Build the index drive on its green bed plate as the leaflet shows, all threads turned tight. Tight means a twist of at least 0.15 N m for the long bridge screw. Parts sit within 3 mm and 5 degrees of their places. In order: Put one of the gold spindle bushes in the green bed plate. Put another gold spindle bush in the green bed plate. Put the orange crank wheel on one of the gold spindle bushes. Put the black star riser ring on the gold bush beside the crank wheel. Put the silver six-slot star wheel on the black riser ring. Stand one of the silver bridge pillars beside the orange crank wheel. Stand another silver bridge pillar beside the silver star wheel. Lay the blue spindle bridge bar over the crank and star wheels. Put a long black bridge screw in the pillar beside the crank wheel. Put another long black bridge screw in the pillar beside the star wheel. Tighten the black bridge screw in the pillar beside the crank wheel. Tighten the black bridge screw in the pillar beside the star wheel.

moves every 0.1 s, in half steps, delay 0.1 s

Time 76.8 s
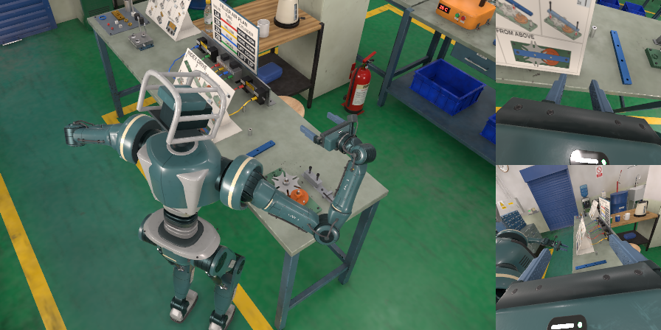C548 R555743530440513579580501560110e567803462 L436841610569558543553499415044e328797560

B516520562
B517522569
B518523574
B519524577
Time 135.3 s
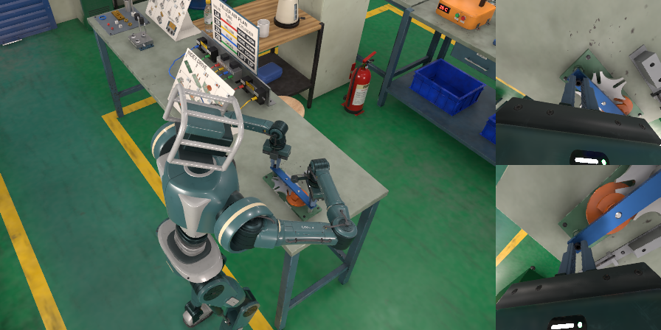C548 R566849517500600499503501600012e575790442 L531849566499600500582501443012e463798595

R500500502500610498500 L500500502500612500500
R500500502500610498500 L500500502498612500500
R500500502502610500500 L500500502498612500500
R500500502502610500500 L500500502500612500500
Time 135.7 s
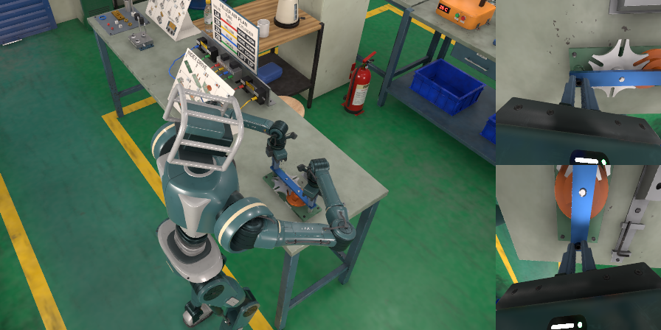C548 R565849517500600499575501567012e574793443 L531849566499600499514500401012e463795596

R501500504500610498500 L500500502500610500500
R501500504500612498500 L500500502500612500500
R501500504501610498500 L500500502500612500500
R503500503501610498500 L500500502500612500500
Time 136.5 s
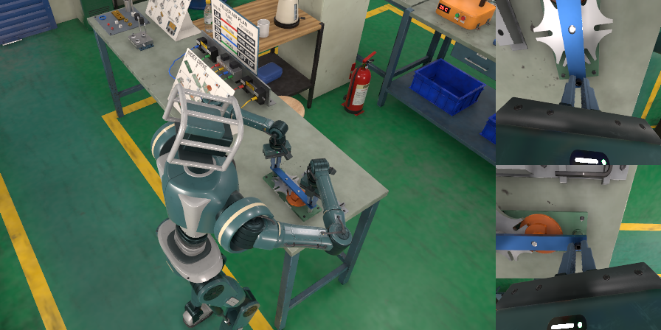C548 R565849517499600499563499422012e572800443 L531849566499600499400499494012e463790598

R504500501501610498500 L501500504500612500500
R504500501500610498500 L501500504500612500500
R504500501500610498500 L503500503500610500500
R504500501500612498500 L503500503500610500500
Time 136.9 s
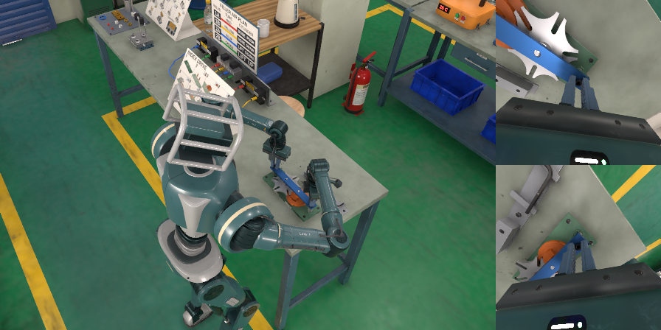C548 R565849518499600499486499401012e570804443 L531849566498600499428500569012e464788598

R504502501500610498500 L503500503500612500500
R504502499500610498500 L502500501500612500500
R504502499500604500500 L502500501500604500500
R504502499500566500500 L502500501502566500500
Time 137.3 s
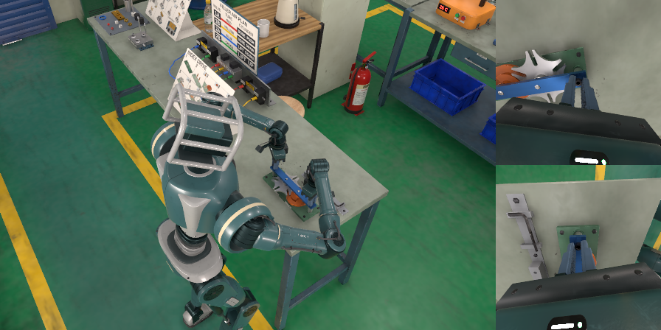C548 R565849518499600500419499441012e568808444 L531849566498600499500501600012e464786598

R504502499500524498500
R504502499500504498500 L502498501500504498500
hold
hold
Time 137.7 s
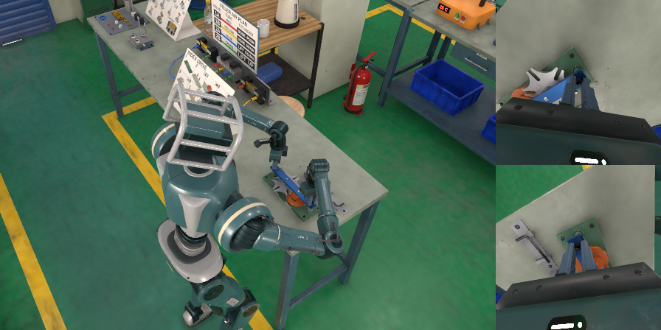C548 R565849518499600500409499459012e567809444 L531849566498600500521501598012e464786598

R504502499500498500510 L502500501500498500510
R504502499500498500507 L502500501500498500507
hold
R498500499500500498500
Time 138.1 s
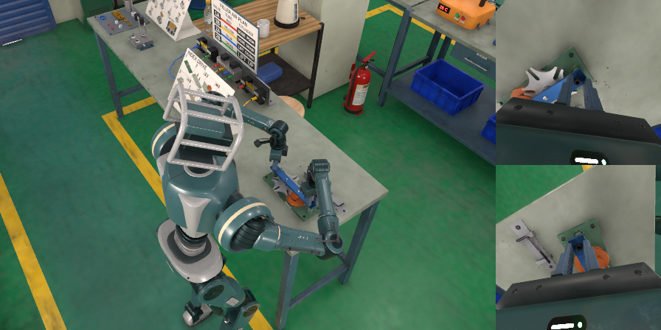C548 R566849518499600500409499458022e567809443 L531849567498600500520501598019e464786598

R498498500500492498500 L500500498500492500500
R500500500500454500500 L500500500502454500500
R500500500500414502500 L500500500502414500500
R500500500500394500500 L500500500500394500500
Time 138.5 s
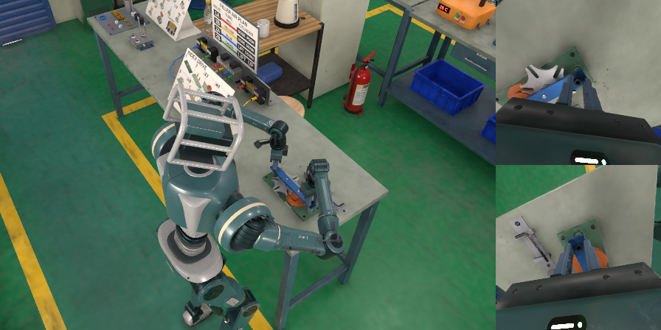C548 R565849518500600500421500439019e568807443 L531849567499600500497500600019e464787598

R500498500500390500500 L500500500500388500500
R500500500500390500500 L500500500502388500500
R500500500500390500500 L500500500502388500500
R500500500500390500500 L500500500500388500500e498502500
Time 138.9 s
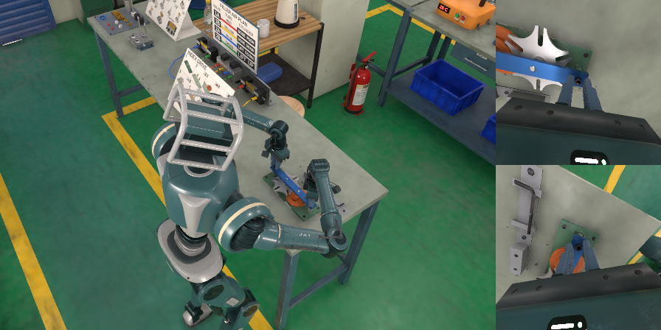C548 R565849518500600500489500401019e571802443 L531849566498600500426499567019e464789598

R500498500498390500500 L500500500500388500500
R500500500498390500500 L500500500502388500500
R500500500500390502500 L500500500502388500500
R502500500500390502500 L500500500501388498500
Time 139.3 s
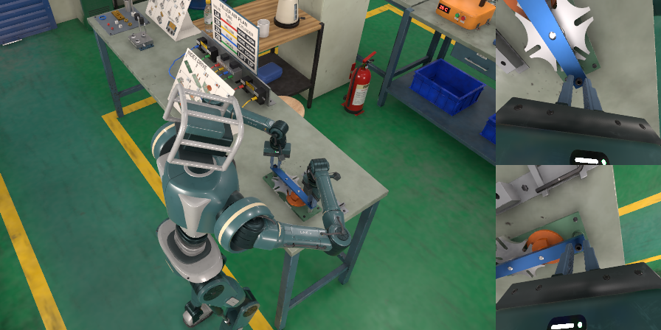C548 R565849518500600499564499424019e572798443 L531849566498600500400498491019e464790598

R500500500500390500500 L500500500500388498500
R500500500500390500500 L500500500500390500500
R500498500500390502500 L500500500500388500500
R500500500500390502500 L500500500502388500500
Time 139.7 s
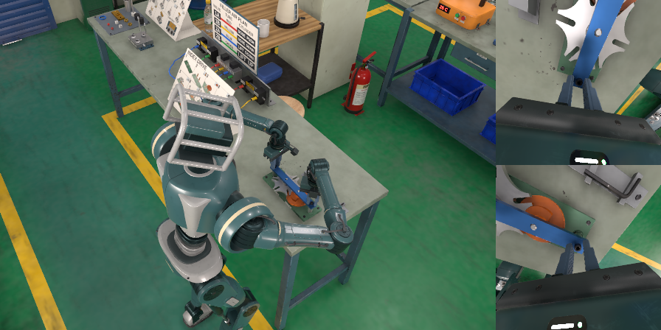C548 R565849517500600499600500494019e573795443 L531849566499600499439499421019e463793597

R500500502500390500500 L500500500502388500500
R498500500500390500500 L500500500502390500500
R500498500500390500500 L500500500502388500500
R500500500500390500500 L500500500500388500500
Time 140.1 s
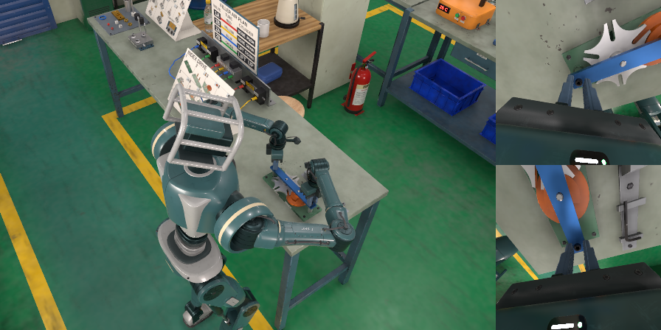C548 R565849517500600499573500568019e574792443 L531849567499600500517500401019e463796596

R500500500500390500500 L500502498500388500500
R500500500500390500500 L500502500502388500500
R500500500500390502500 L500500500502390500500
R500500500499388502500 L500500500502390500500
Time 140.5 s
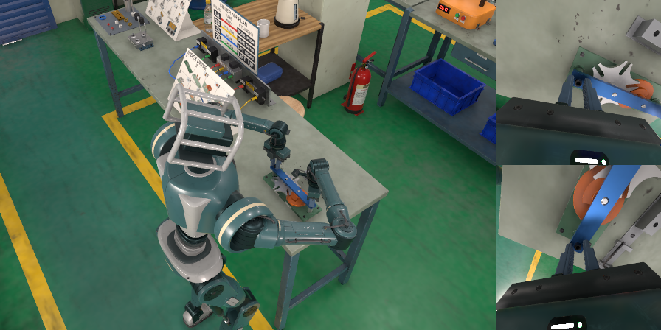C548 R565849518501600500501500600019e575789442 L531849566499600500584501445019e463799595

R500500502500390500500 L500500500500388500500
R500500502500390500500 L500500500500388500500
R500500500500390500500 L500500500502388500500
R500500500500390500500 L500500500502388500500
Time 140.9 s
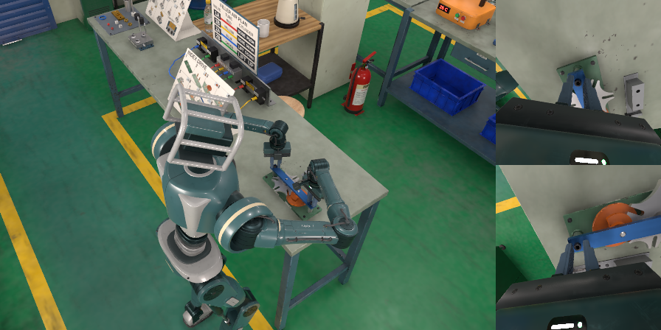C548 R565849518500600500428500569019e575787443 L531849566499600500597501524019e462803593

R500500498500396500500 L500500500500396500500
R500500500500434500500 L498500500500434500500
R500500500500476500500 L498500500500476500500
L500500500
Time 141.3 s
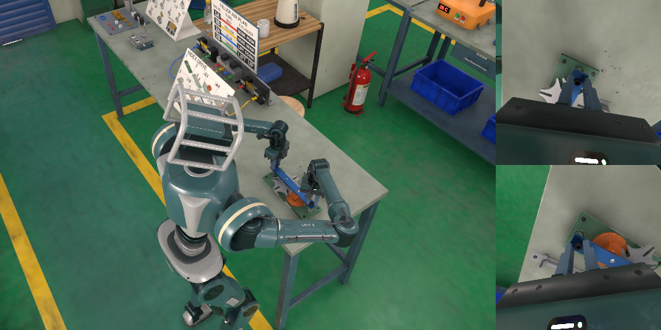C548 R565849518500600500401500517019e576786443 L531849566499600500567501575019e462806592

R500500500500500500481 L500500500500500500481
hold
hold
hold
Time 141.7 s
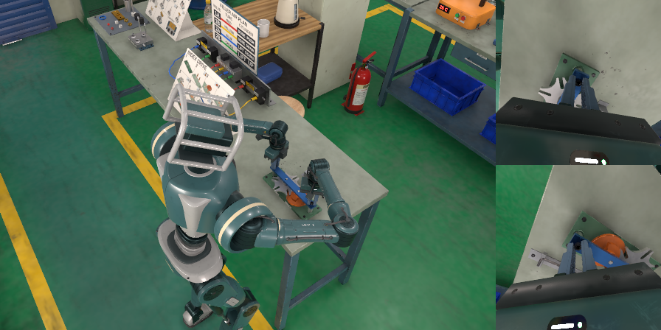C548 R565849518500600500401500516013e576786443 L531849566499600500566501575012e462806592

R502500500500508500500 L502500501500508500500
R502500500500546500500 L502500501500546500500
R502500500500586500500 L502500501500586500500
R502500500500606500500 L502500501500608500500
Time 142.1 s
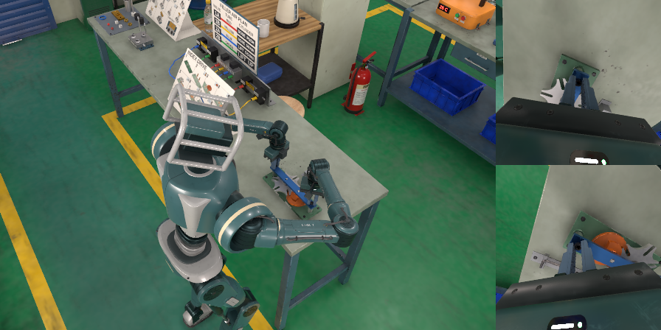C548 R565849518500600500407500538012e575787443 L531849566498600500581502558012e462804593

R500500500500610500500 L502500501500612500500
R500500500500610500500 L502500501500612500500
R500500500500610500500 L500500500500614500500
R500500500500610500500 L500500500498614500500
